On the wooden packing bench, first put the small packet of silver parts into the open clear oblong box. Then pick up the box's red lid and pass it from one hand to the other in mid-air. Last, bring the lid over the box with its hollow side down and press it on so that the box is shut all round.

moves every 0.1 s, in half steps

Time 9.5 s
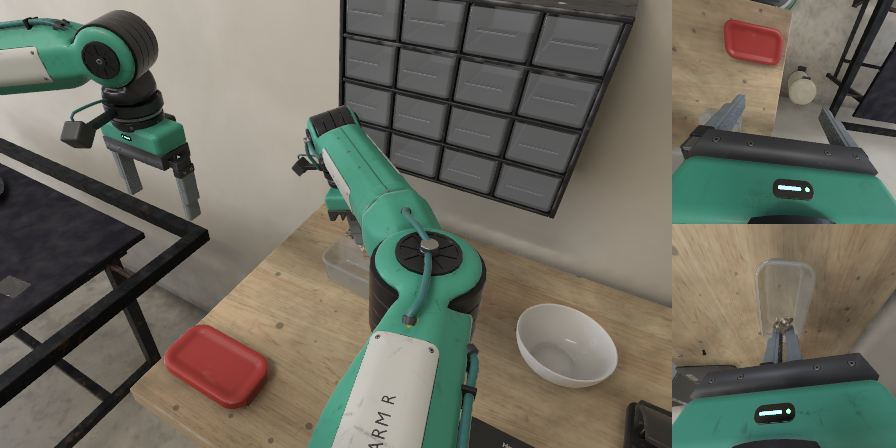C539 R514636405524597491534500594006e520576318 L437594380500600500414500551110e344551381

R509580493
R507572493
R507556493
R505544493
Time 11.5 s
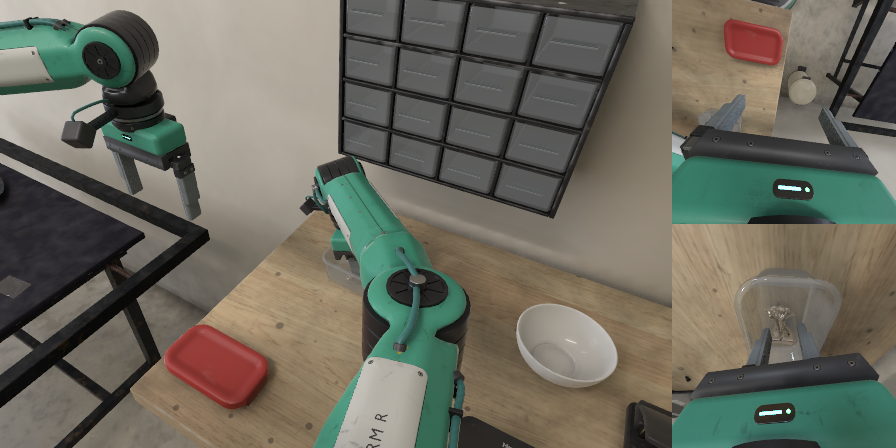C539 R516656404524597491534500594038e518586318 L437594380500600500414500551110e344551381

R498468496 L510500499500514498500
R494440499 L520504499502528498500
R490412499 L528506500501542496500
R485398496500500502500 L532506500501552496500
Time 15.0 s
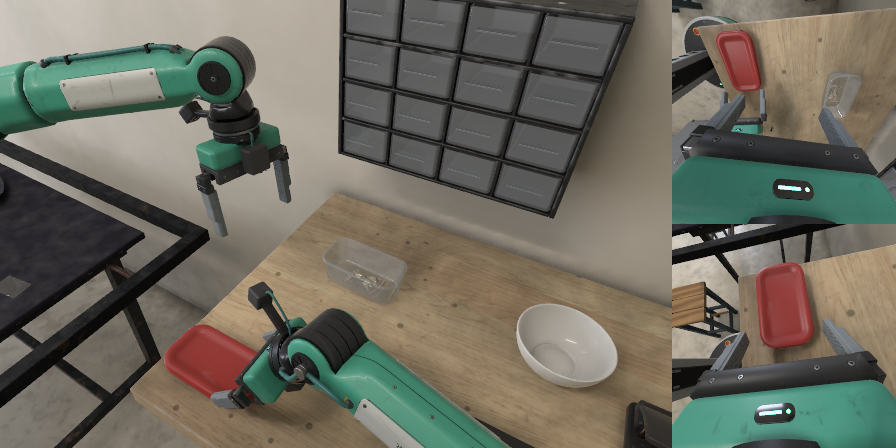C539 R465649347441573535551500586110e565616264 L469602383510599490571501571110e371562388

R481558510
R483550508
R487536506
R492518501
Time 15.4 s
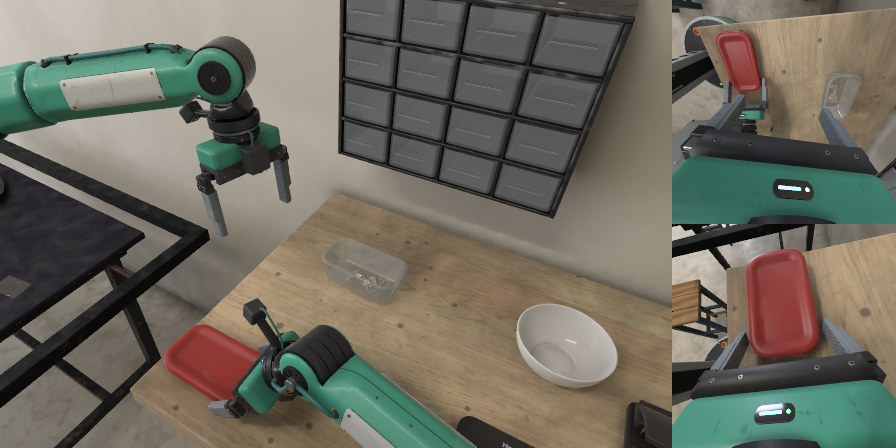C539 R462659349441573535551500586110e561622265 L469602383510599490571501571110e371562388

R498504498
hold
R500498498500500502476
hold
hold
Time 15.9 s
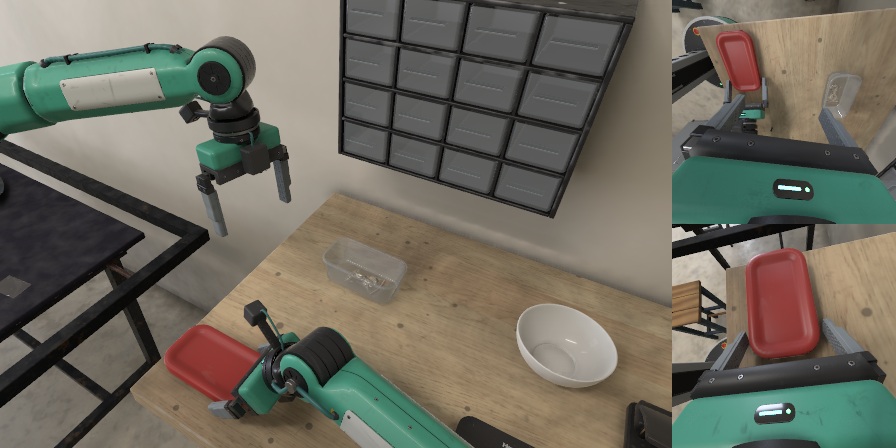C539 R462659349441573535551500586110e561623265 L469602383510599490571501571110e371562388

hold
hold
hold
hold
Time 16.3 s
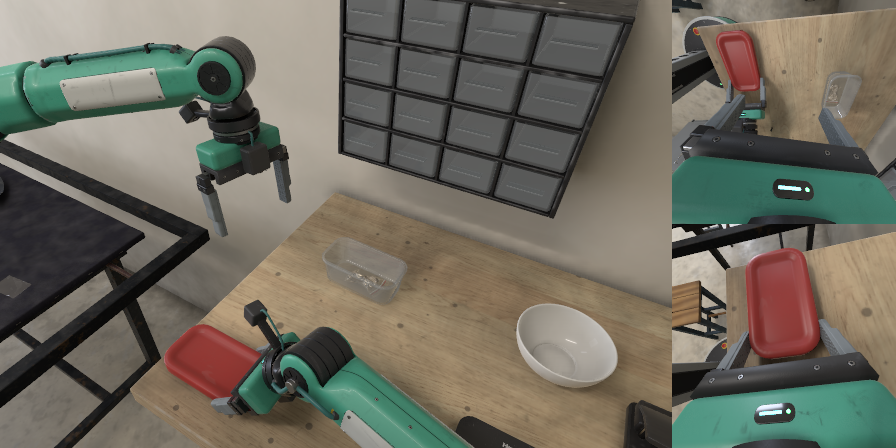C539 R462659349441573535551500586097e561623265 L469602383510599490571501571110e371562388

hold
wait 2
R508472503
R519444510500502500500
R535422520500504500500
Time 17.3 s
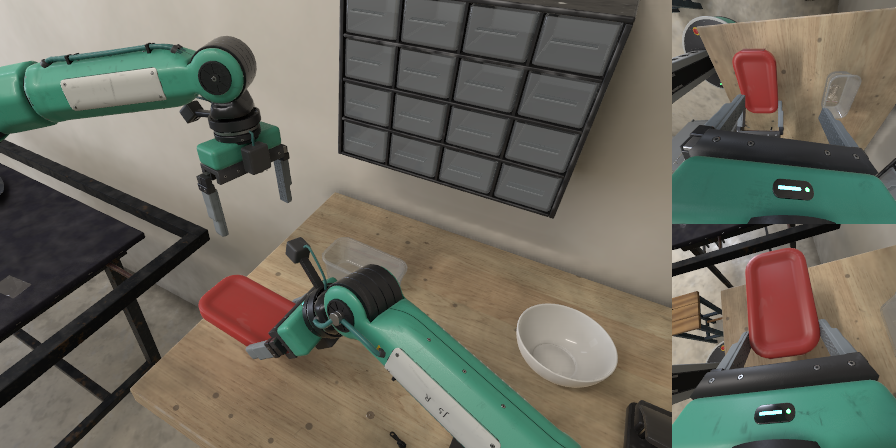C539 R479636359443573539557501582097e567610266 L470602384510599490571501571110e372562388

R590460557502516502500 L555514507
R594468557502516500500 L584522511e585504499
R592468557502516500500 L599526514e602506495
R583470552500514500500 L596526512502500500500e604508491
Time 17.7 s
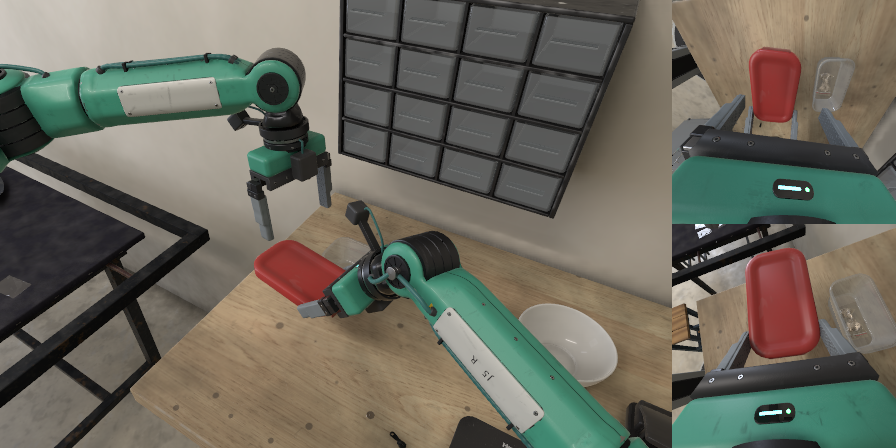C539 R499630371448572546566501575097e570605265 L488607386509599489571501571110e387563388

R572474545502512500500 L584522509502500500500e589508487
R553480534502510500500 L562516508
R535486522500508500500 L541510507
R516488512 L521502503
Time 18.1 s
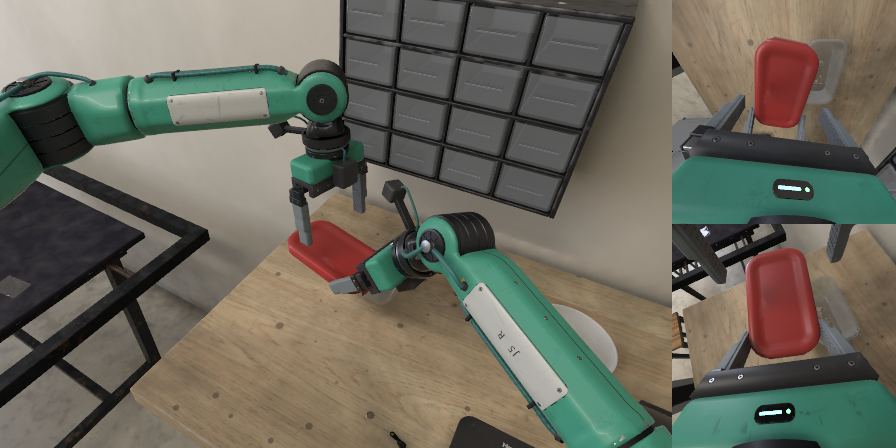C539 R510626378450572549571501571097e571602266 L500611388509599490571501571110e402564385

hold
hold
hold
hold
R500500498
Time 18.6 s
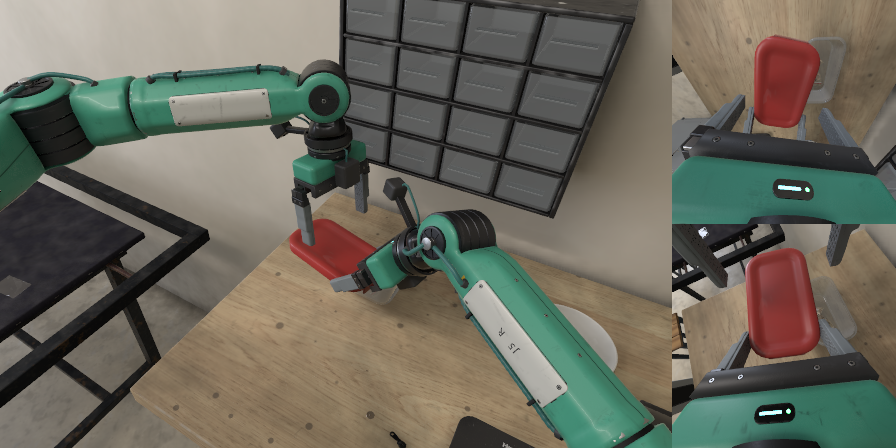C539 R510626378451572549571501570097e571602266 L500611388509599490571501571110e402564385

L498510496
L495532493498500498500
L495550491
L497556490
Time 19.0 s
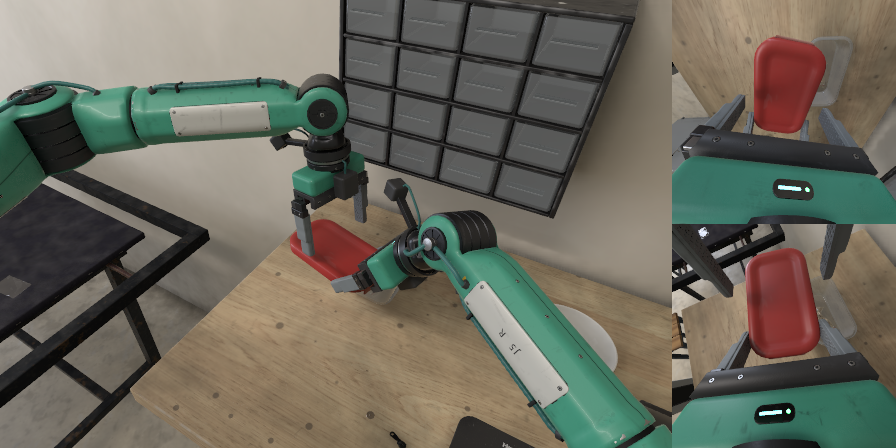C539 R510626378451572549571501570097e571602266 L500617387510599489571501571110e402568385

L501548492500500498500
L503538494
L501524496
hold
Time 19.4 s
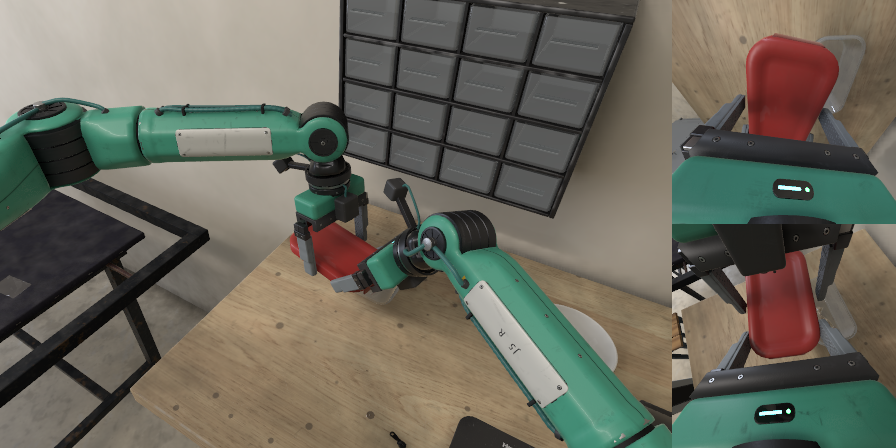C539 R510626378451572549571501570097e571602266 L501626386510599489571501571110e402573385

hold
L498498498500500500476
hold
hold
hold
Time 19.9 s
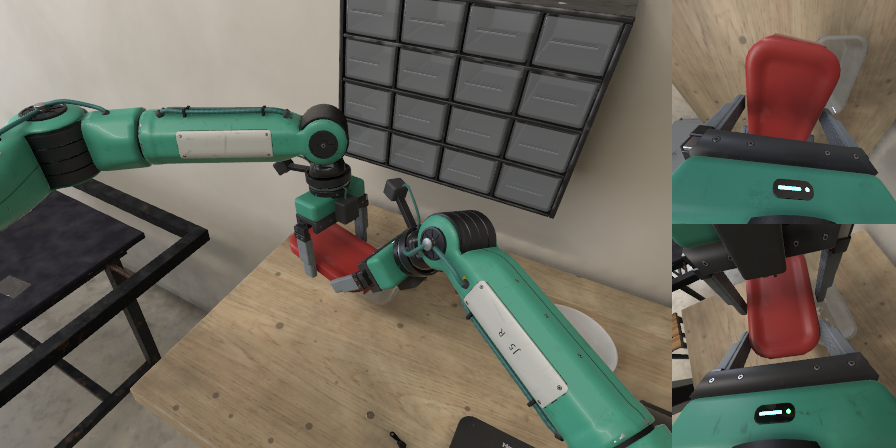C539 R510626378451572549571501570097e571602266 L501626386510599489571501571110e402573385

hold
hold
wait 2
R498498498500500500513
hold
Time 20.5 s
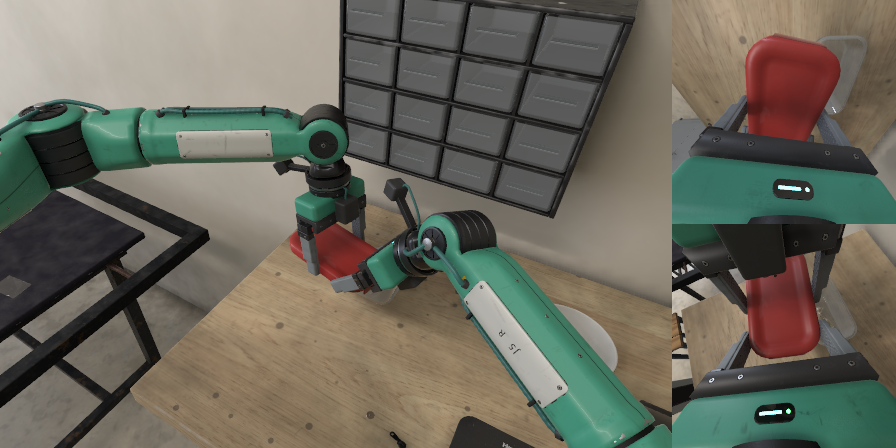C539 R510626378451572549571501570098e571602266 L501626386510599489571501571097e402573385

hold
hold
R503490494
R514474482
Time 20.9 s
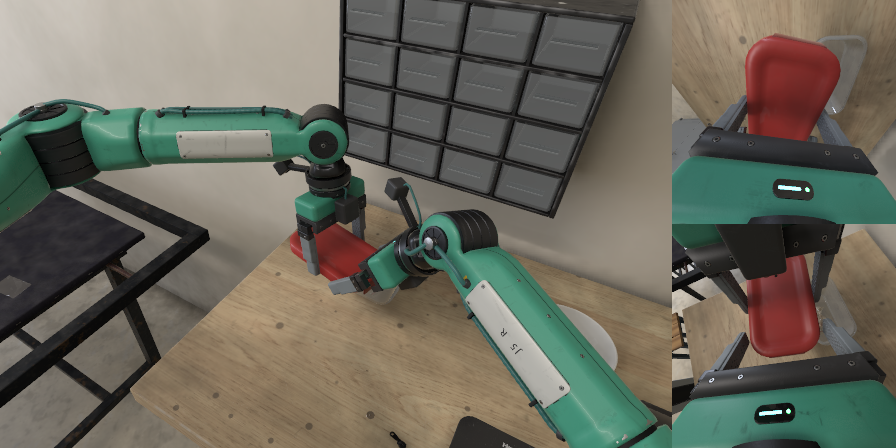C539 R511625378451572549571501570110e571602266 L501626386510599488571501571097e402573385

R526458470
R533446461
R535442461 L504504503500494500500
R532448466 L518514512500486498500e524502495
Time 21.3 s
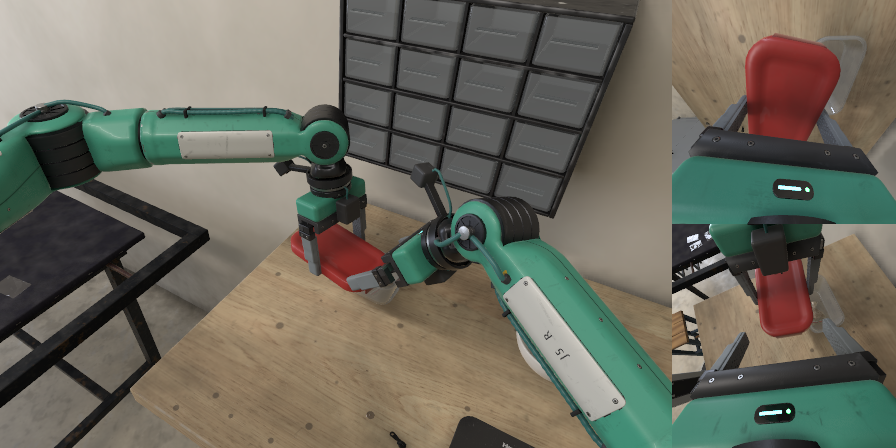C539 R518614370451572549571501570110e575597259 L502627387511599489569501573097e402573385

R525460473 L531528518500480498500
R518472482 L537540523502476498500
R510482487 L531544520502478498500
R503490494 L520538514500484498500
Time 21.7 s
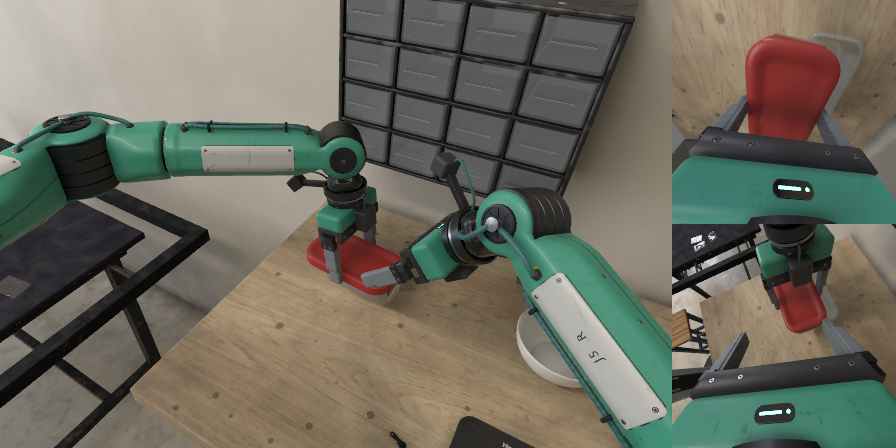C539 R522609366451572549571501570110e577594255 L509635391513599491557500582097e408577383

L509524507500492498500
L502510502
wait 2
L498498498
hold
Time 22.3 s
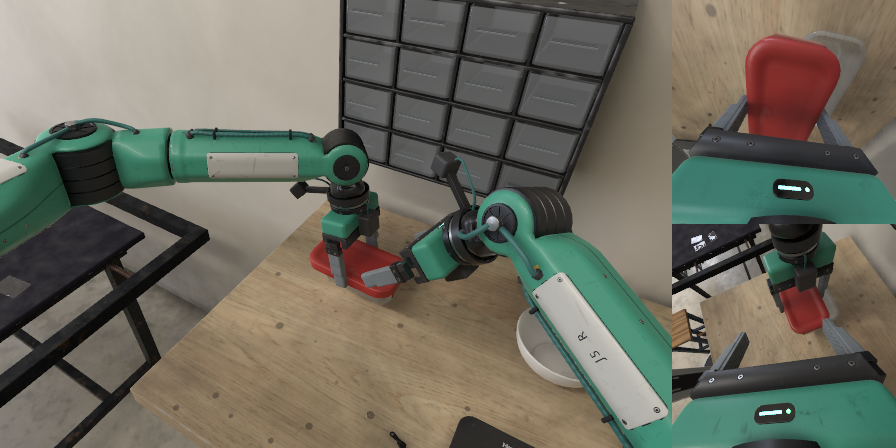C539 R522609367451572549571501570110e577594255 L510638392514599491555500584097e410579383

R496498499
L496498501
hold
R496498501
hold
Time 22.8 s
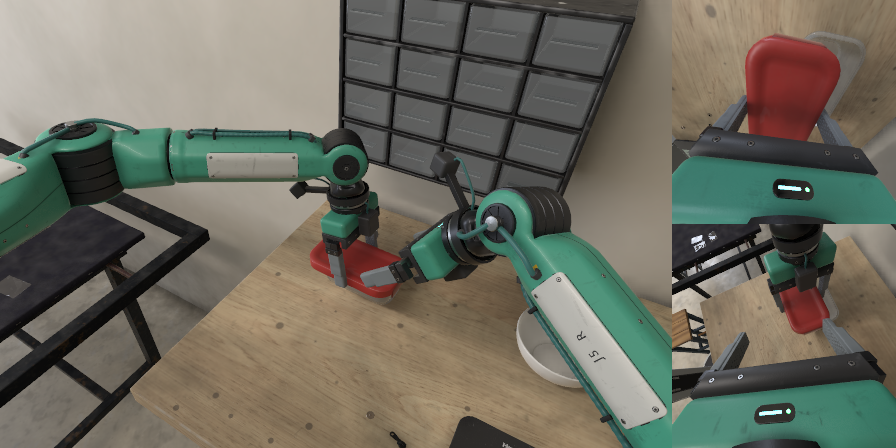C539 R521609367450572549571501570110e577594255 L510638392514599491555500584097e410579383

hold
L506496515505500507500
L516496532510498515500
L526494543515498520500
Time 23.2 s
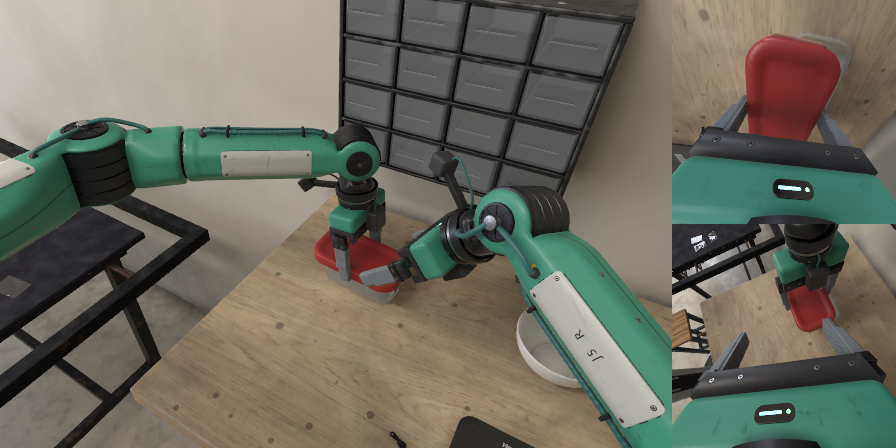C539 R521609367451572549571501570110e577594255 L513638397507600495554500584097e415577381

L526496543515500522500
L516504532512500517500
L504514518509500511500
L495520509507500505500
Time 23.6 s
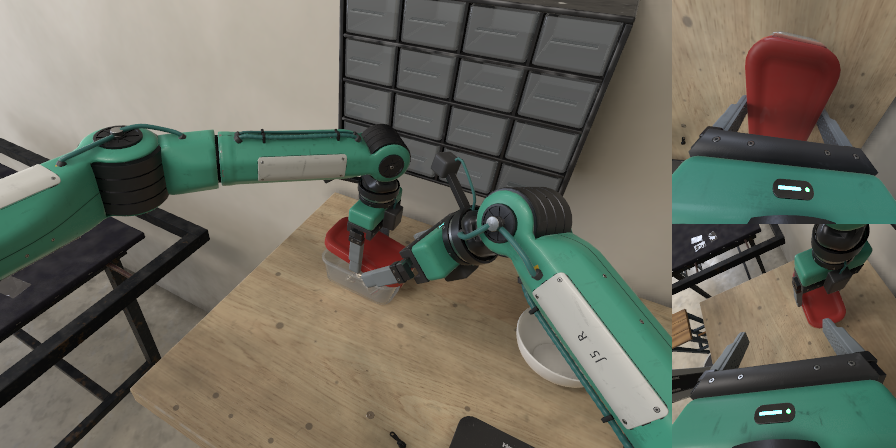C539 R522609367450572549571501570110e577594255 L516640403496600502554500584097e428576374

L493518505
L490512503
L488508504498500496500
L488510504493500489500e481506510
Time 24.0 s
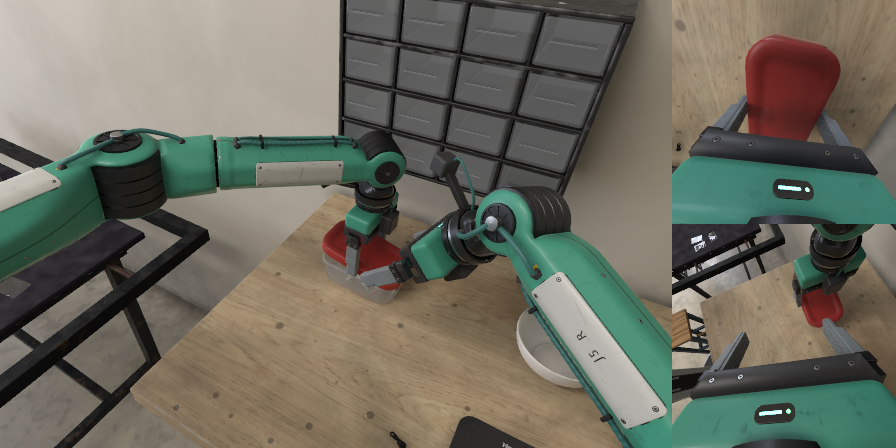C539 R522609367450572549571501570110e577594255 L515643404497600502554500584097e428578375

L490514503488500481500e468518514
L492516501487500479500e468526514
L492516501488500481500e473524511
L494510499490500485500e483520508
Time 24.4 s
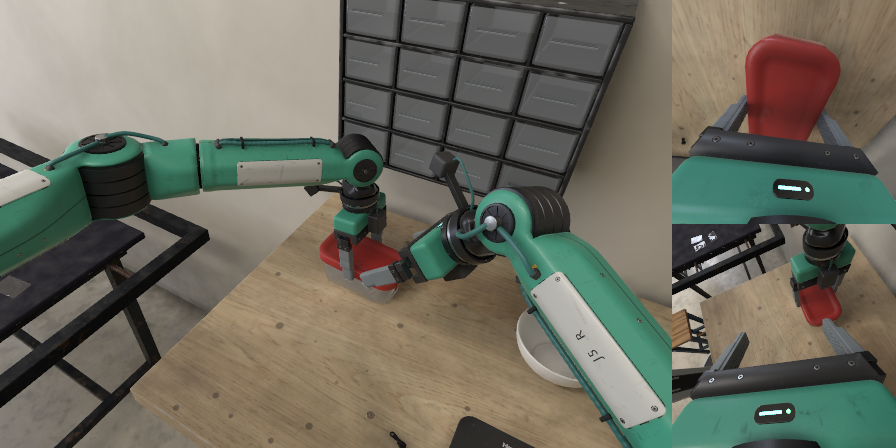C539 R521609367451572549571501570110e577594255 L514646405511599493554500584097e420581378

L496508499493500489500
hold
L498500498500500498500
hold
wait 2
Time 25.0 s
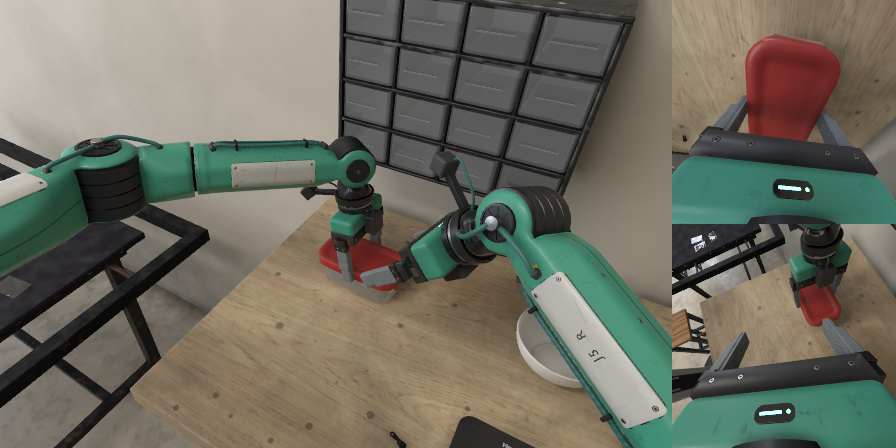C539 R522609367451572549571501570110e577594255 L514647405514599491554500584097e417583379

L496502499
L496508499
L498512498
L498514498
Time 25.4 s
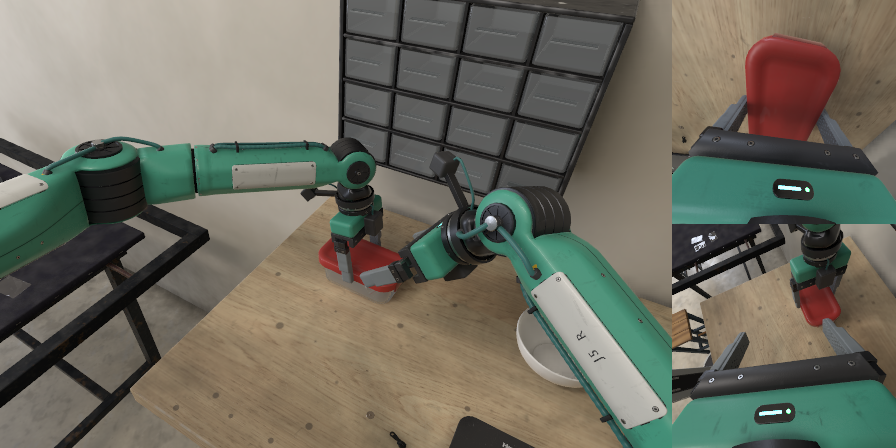C539 R521609366451572549571501570110e577594255 L514648405514599491554500584097e418584379

L498518498
L498520498
hold
hold
L496512499
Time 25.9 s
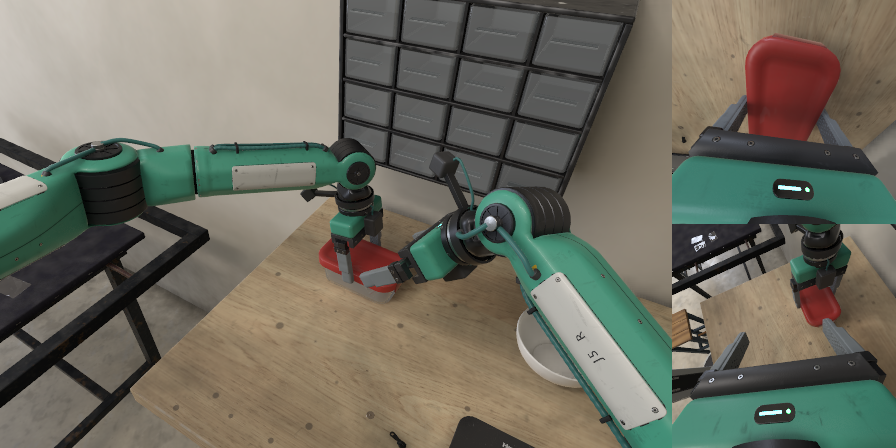C539 R521609366451572549571501570110e577594255 L514648405514599491554500584097e418584379

L496502499
L496494499
L498486498
L498484498
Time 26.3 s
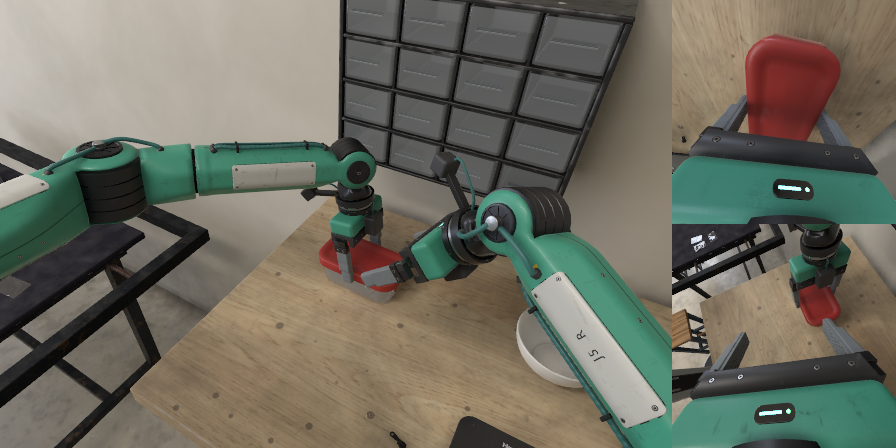C539 R522609367450572549571501570110e577594255 L514648405514599491554500584097e418584379

hold
hold
R498498498
hold
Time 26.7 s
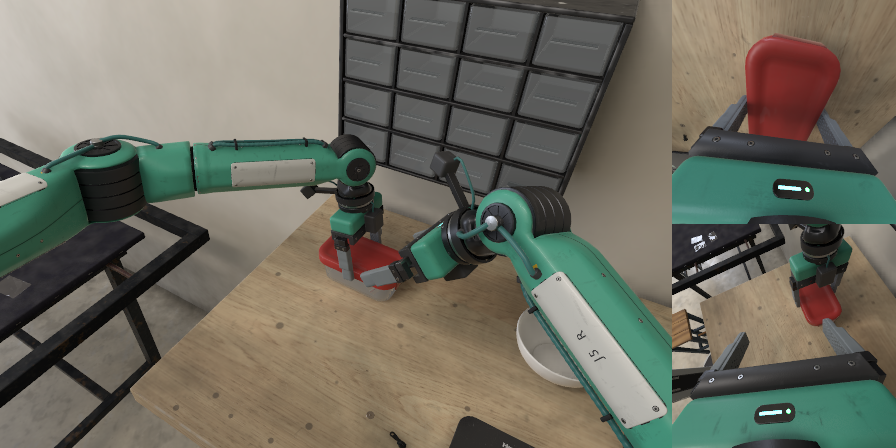C539 R522609367451572549571501570110e577594255 L514647405514599491554500584097e417583379

L496504499
L496510499500500500513
L496508499
hold
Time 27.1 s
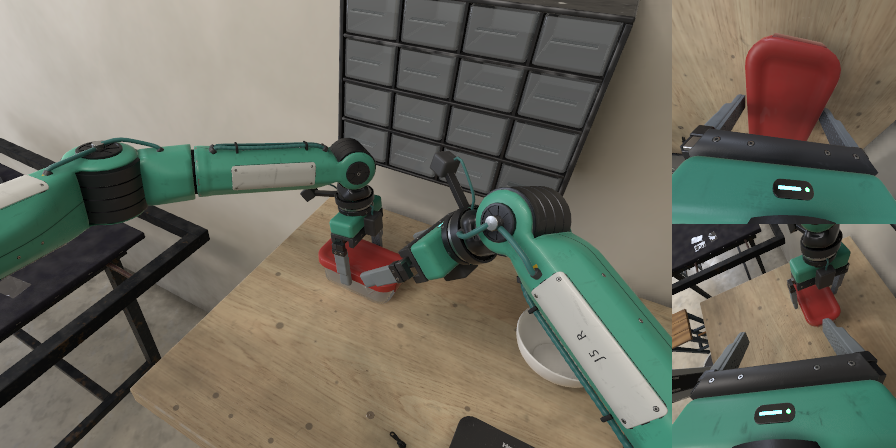C539 R522609367451572549571501570110e577594255 L514648405514599491554500584110e418584379

hold
L498496498
L494478501
L492456503
L490438503
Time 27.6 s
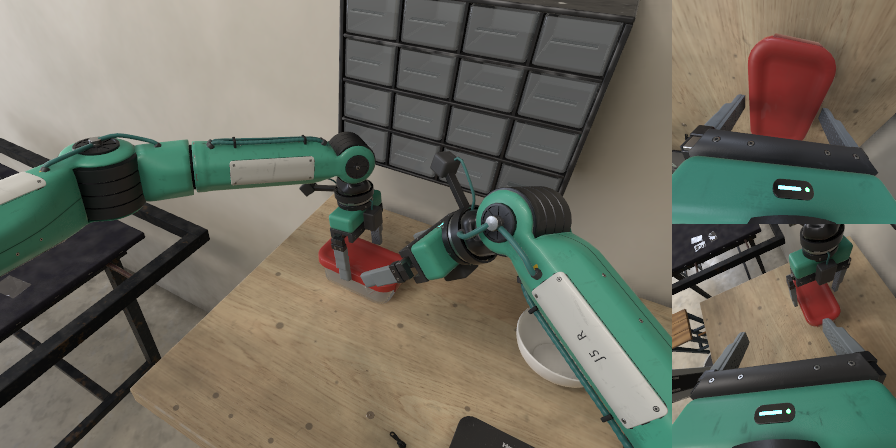C539 R522609367450572549571501570110e577594255 L513644405514599491554500584110e417582380

L490432503e494466503
L490422503e496460502
L492416501e498458500
L494418501e504462499
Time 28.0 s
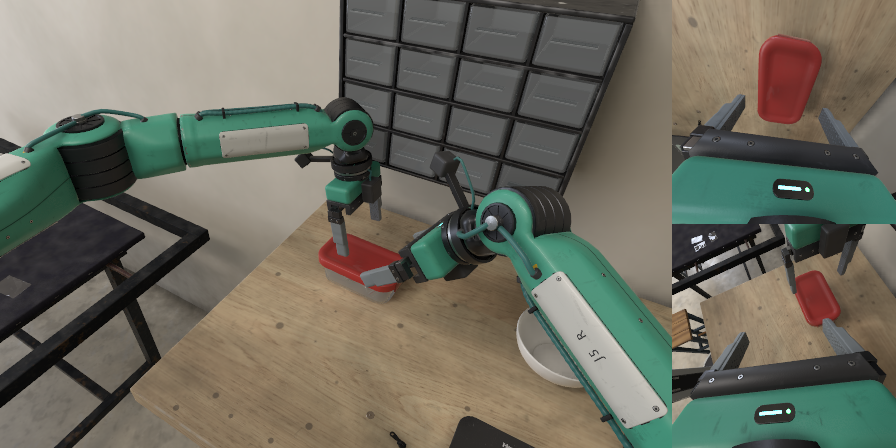C539 R522609367450572549571501570110e577594255 L512629406514599491554500584110e415574381

L494426501e508468497
L496446499e505476495
L496462499
L498480500
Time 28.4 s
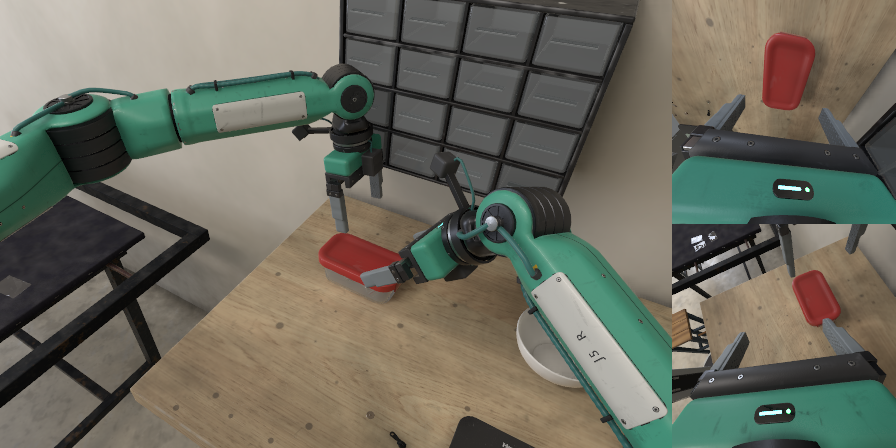C539 R522609367451572549571501570110e577594255 L511617406514599491554500584110e415568381

hold
hold
hold
hold
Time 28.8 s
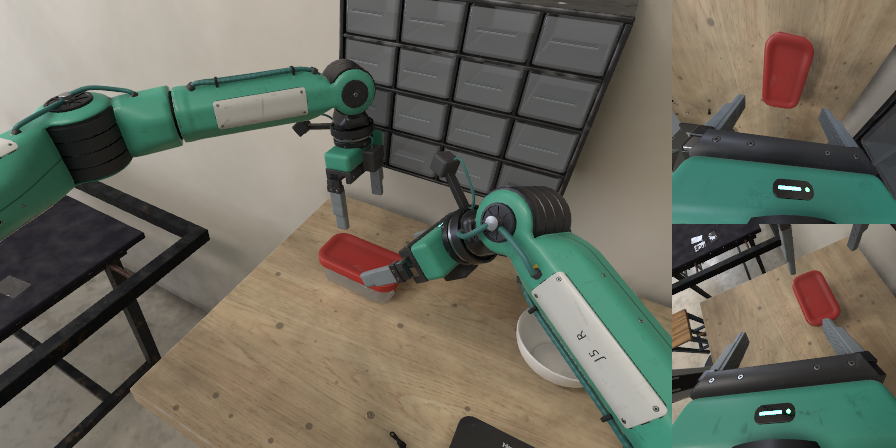C539 R522609367451572549571501570110e577594255 L511616406514599491554500584110e415568381

hold
hold
hold
L496498499
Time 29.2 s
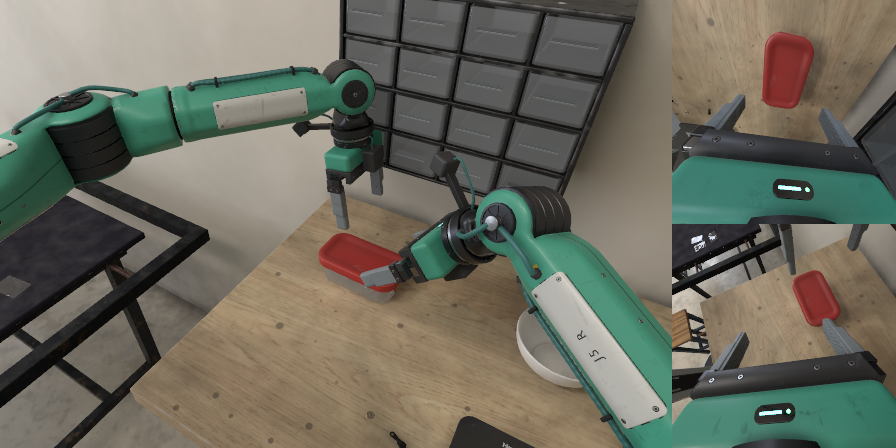C539 R522609367451572549571501570110e577594255 L511616406514599491554500584110e415568381

hold
hold
hold
hold
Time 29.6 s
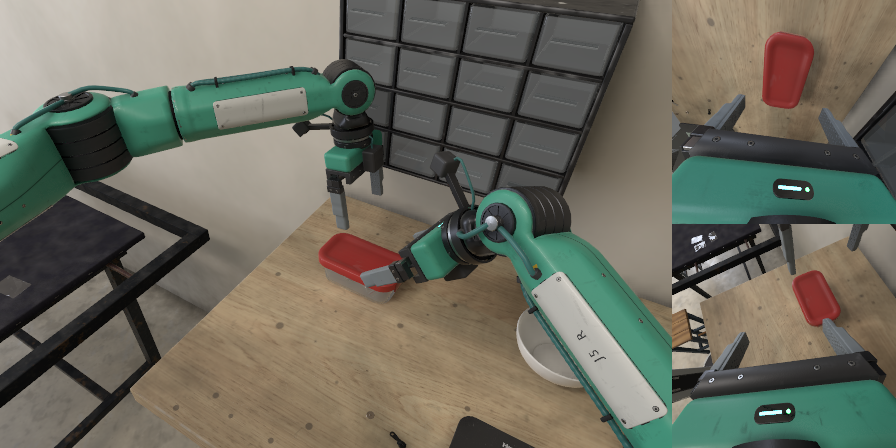C539 R522609367451572549571501570110e577594255 L511616406514599491554500584110e415568381

done
